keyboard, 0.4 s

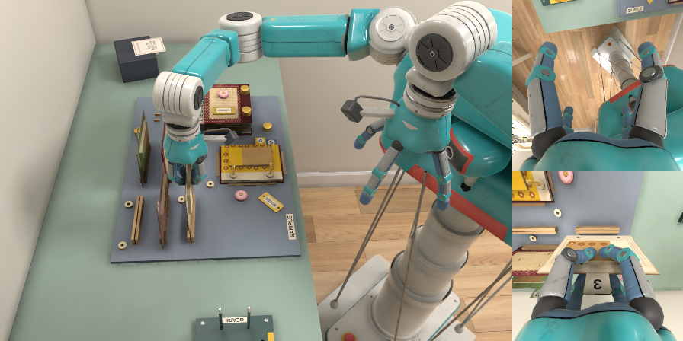R -113 717 609, 1 100 -1, -66 0 -75, 11, tips 0 -11 123, 12 0 123, 0 13 123, -13 0 123. L 220 486 430, 0 100 0, -66 0 75, 126, tips 0 73 123, 73 0 123, 0 -73 123, -73 0 123. Base. Camera 883, 2 75 66, 100 -3 0

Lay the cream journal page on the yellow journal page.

R> d16 r25 w31 k6 e10 l7 x11
